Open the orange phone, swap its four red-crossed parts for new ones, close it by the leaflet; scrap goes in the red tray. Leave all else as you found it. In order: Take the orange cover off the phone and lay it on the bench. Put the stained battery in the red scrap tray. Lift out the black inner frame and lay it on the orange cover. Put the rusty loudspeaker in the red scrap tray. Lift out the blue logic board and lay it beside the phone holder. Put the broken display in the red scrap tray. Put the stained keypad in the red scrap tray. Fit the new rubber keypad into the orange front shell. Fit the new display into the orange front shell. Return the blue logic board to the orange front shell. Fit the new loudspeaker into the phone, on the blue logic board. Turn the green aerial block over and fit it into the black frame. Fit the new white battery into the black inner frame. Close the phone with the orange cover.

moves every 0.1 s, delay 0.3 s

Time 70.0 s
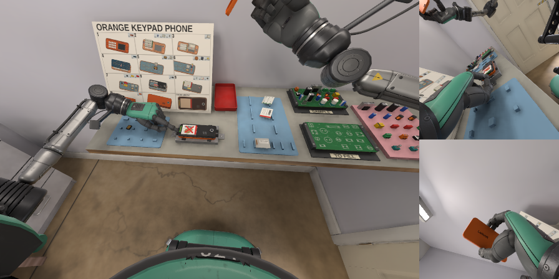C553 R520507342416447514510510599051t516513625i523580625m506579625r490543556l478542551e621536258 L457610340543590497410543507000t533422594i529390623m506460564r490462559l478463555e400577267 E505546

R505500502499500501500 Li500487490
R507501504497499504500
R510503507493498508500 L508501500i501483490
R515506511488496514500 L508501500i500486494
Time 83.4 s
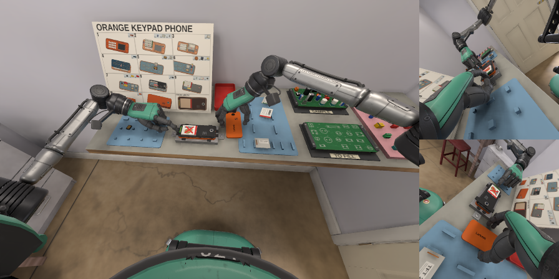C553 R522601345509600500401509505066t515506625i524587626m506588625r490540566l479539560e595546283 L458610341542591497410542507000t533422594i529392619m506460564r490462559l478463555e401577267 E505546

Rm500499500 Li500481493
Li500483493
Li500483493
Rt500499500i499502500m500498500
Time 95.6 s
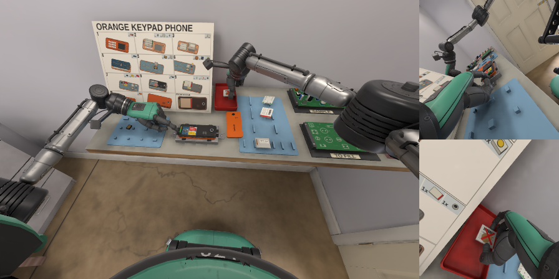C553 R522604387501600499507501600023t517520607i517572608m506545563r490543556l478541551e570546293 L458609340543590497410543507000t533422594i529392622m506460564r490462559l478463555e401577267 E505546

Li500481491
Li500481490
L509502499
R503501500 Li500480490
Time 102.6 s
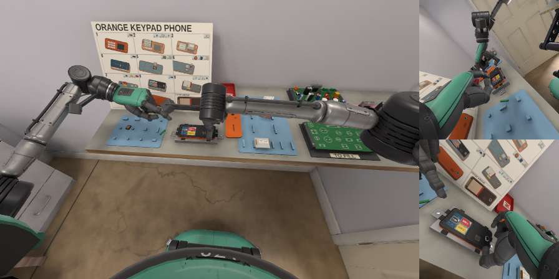C553 R500598334500600500507501600031t516515608i516578608m506544574r490540566l479539559e582547289 L453595341541591497409541507000t533422594i528390621m506460564r490462559l478463555e396572267 E505546

hold
Lt506496499i500493497m500502509r500500502
Lt516489496i500483491m499491541r500501524l500502509
Lt520483489i499473481m499443561r497471557l495490537
Lt516479482i498478483m498396535r493414550l485450548
Lt508483482m500398497r493395514l478419523
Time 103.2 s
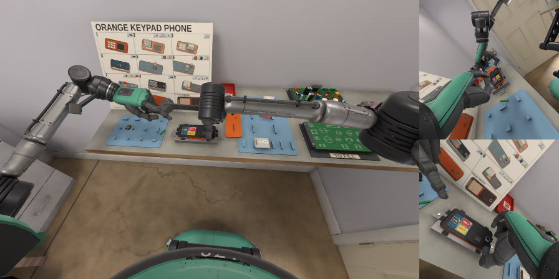C553 R499598334500600500507500600031t516515608i516578608m506544574r490540566l479539559e582547289 L453595341541591497409541507000t540418594i528382618m506463578r490464565l478464556e396572267 E505546

Lt501490487i499492492m501440476r495422483l483429497
Lt499496495i499497497m501489492r499478488l495470490
Lt502505503i495512512m500513509r500501500l501492494
Lt500518512i490544528m499557519r501530515l503511506
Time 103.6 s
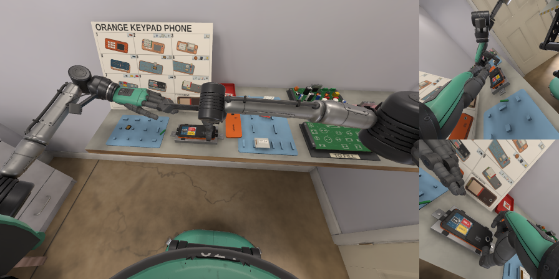C553 R499598334500600500507500600031t516515608i516578608m506544574r490540566l479539559e582547289 L453595341541591497409541507026t556396574i527358599m504351606r482360603l457386594e396572267 E505546

Lt490533514i491576527m500592491r504575505l510547509
Lt477543507i497578512m502584458r507590468l517573485
Lt469543495i500551500r506564451l515560462
Ll512527459
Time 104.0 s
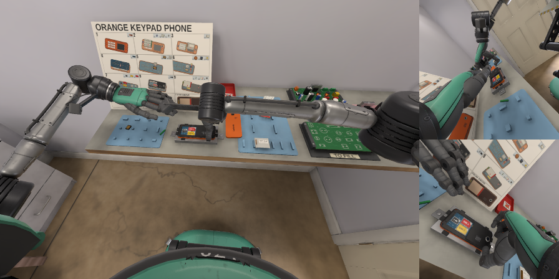C553 R499598334500600500507500600031t516515608i516578608m506544574r490540566l479539559e582547289 L453595341541591497409541507000t553412586i517399625m502411624r484396619l462402601e396572267 E505546

Lt488514496i501509497m500502493
Lt496503498i501505499m500500495r500500494l501500493
L503500499t497502499i500502500r500500495
L511500497500500498500i500501500
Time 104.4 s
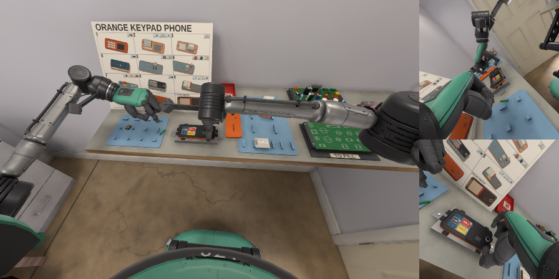C553 R499598334500600500507500600031t516515608i516578608m506544574r490540566l479539559e582547289 L453595341541591497409541507000t523454581i518452624m506457578r490460570l477462561e396572267 E505546

L521501494500500496500i500501500
L528502492500500494500i500499500
L532502491500500494500i500499500
L535501493500500495500
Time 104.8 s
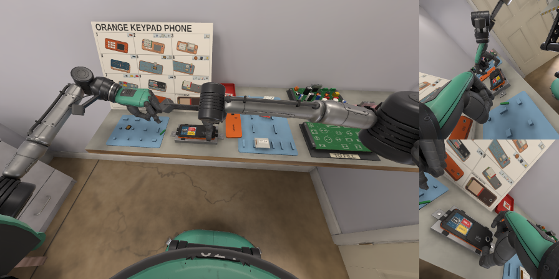C553 R499598334500600500507501600031t516515608i516578608m506544574r490540566l479539559e582547289 L458595339543590497410544507000t521456580i518453624m506456574r490460566l478461560e397574267 E505546

L535501495
L533501496i499498501
L528501497
L520504498
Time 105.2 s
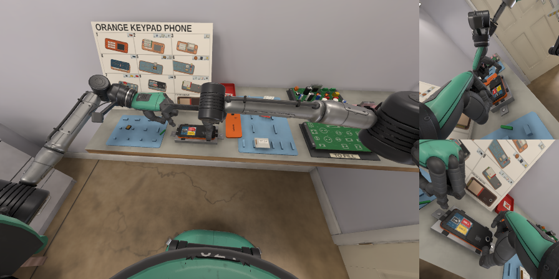C553 R499598334500600500507500600031t516515608i516578608m506544574r490540566l479539559e582547289 L473596336549587496413549507000t521456580i518454624m506456574r490460566l478461560e402579266 E505546

L513506499
L508508499
L505508500
L502505500
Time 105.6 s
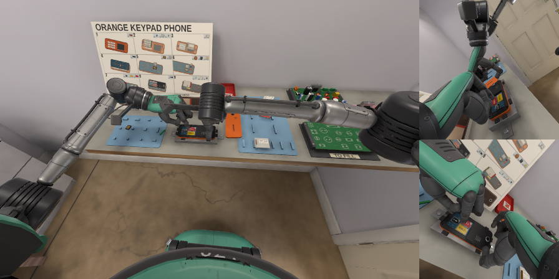C553 R499598334500600500507500600031t516515608i516578608m506544574r490540566l479539559e581547289 L482598335549587496413549507000t521456580i517452624m506456574r490460566l478461560e405581268 E505546

hold
hold
hold
L500502500
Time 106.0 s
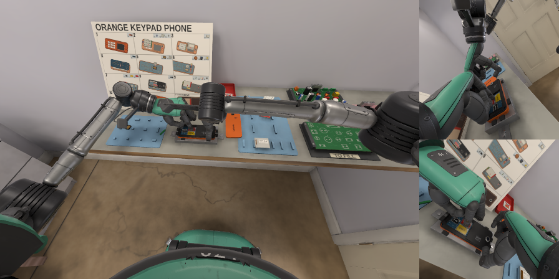C553 R499598334500600500507500600031t516515608i516578608m506544574r490540566l479539559e582547289 L483600335549587497413549507000t521456580i517452624m506456574r490460566l478461560e406582267 E505546

L500505500
L500507499
L500507499
L500510500
L501512500
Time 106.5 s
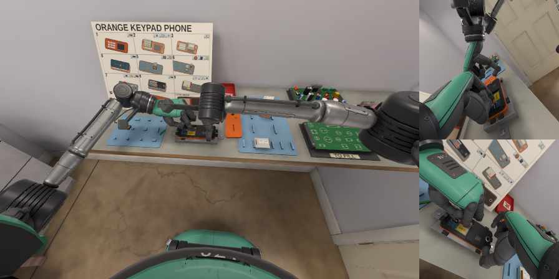C553 R499598334500600500507500600031t516515608i516578608m506544574r490540566l479539559e582547289 L483601335550587497414550507000t521456580i517452625m506456574r490460566l478461560e407582267 E505546

L501515500
L502516500i501503499
L502517500i501504499
L503518500
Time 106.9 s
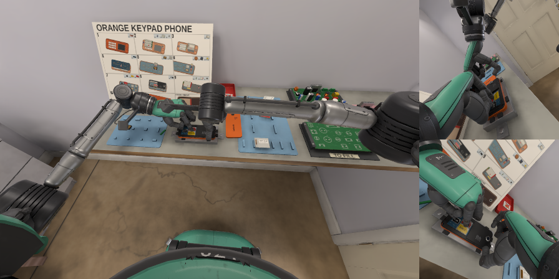C553 R499598334500600500507500600031t516515608i516578608m506544574r490540566l479539559e582547290 L483602336551586497414551507000t521456580i517449625m506456574r490460566l478461560e407583268 E505546

L503519500
Li501507498
hold
Li501508497
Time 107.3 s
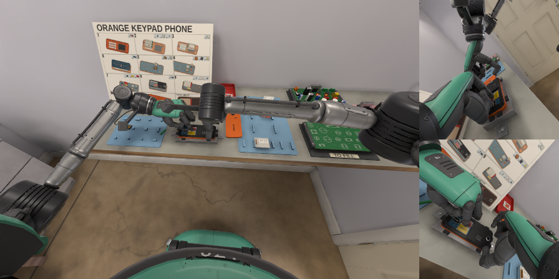C553 R499598334500600500507500600031t516515608i516578608m506544574r490540566l479539559e582547290 L483602336551586497415551507000t521456580i517449626m506456574r490460566l478461560e407583268 E505546

Li501508497
Li501509497
L503520500i501508497
hold
Li501509497
R499505503
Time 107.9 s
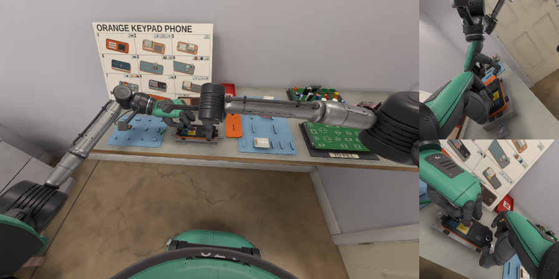C553 R499598334500600500507500600031t516515608i516578608m506544574r490540566l479539559e582547290 L483602336551586497415551507000t521456580i517449625m506456574r490460566l478461560e407583268 E505546

R498510504
R498509504 Li501508497
R500505503500499500500
Li502510496
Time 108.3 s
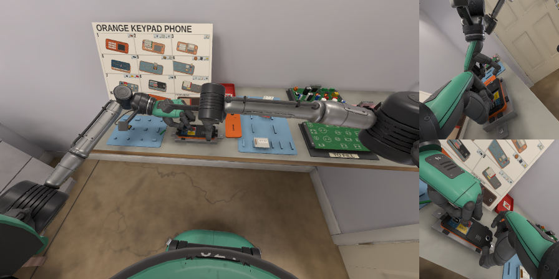C553 R499599334500600500507500600031t516515608i516578608m506544574r490540566l479539559e581548290 L483602336551586498415551507000t521456580i517450625m506456574r490460566l478461560e407583268 E505546

Li502512496
Li502511496
hold
R500501503 Li502513495
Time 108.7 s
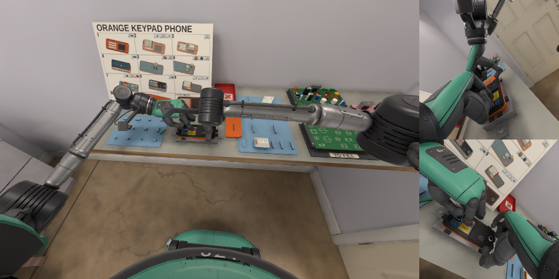C553 R499601335500600500506500600031t516515608i516578608m506544574r490540566l479539559e581548290 L483602336552586498415552507000t521456580i517449625m506456574r490460566l478461560e407583268 E505546

R500502505
R500502505 Li502514495
hold
hold
hold
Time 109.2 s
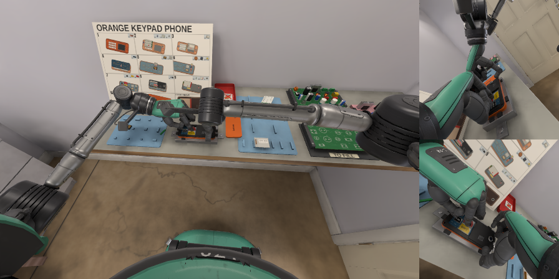C553 R499601335500600500506500600031t516515608i516578608m506544574r490540566l479539559e581548290 L483602336552586498415552507000t521456580i517450625m506456574r490460566l478461560e407583268 E505546

Li502512495
R500503502
R500505501499501499500
R500506501
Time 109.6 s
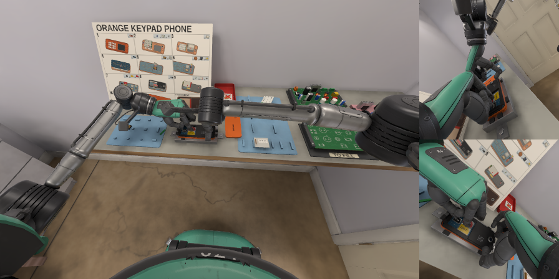C553 R499601335500600500506500600031t516515608i516578608m506544574r490540566l479539559e581548290 L483602336551586498415551507000t521456580i517452624m506456574r490460566l478461560e407583268 E505546

R499506501
R499506502
hold
R500501502i500501501
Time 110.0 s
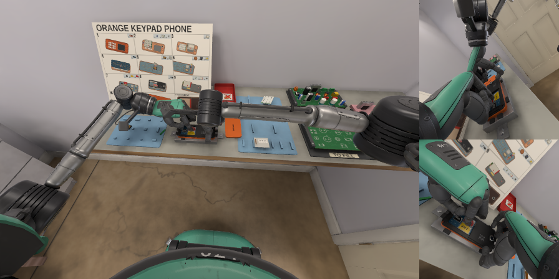C553 R499603335501600500507500600031t516515607i516578608m506544574r490540566l479539559e580549290 L483602336551586498415551507000t521456580i517453624m506456574r490460566l478461560e407583268 E505546

Ri499501501
Li502511495
Li502511495
L500520499498501503500i501510495
hold
R499501501i500496499 Li495508496
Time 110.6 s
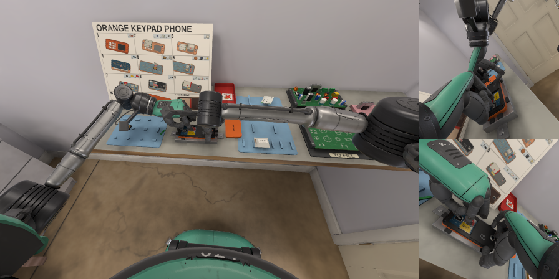C553 R499603335500600500507500600031t516515608i516578608m506544574r490540566l479539559e580549290 L483601337552586499415551507000t521456580i521452625m506456574r490460566l478461560e407583268 E505546

Ri501495499 Li499511495
Rt499502500i500498500 L502519499i501513494
Rt500505499i501497499m500500499r500500499l500500499 L502519500i502515493
Ri500498500m500500498r500501498 L502520499
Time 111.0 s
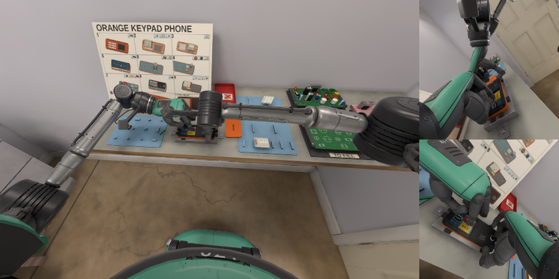C553 R499603335501600500507500600032t516515608i516579608m506544574r490540566l479539559e580549290 L483601337551586497415551507000t521456580i517449625m506456574r490460566l478461560e407583268 E505546

Rt500505499i500497499m500500497l500500498 L501520499i502513494
Rt500505499i500496499r500501498 Li500512495
Li500514494
Li498511496
